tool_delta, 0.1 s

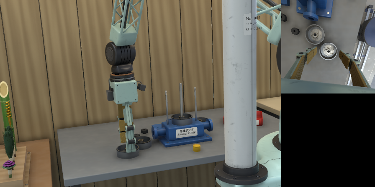R -81 485 1382, 0 100 0, 25 -1 -97, 104. Camera 536, -1 21 98, 100 6 0

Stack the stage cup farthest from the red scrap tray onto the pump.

R500500517500500500500
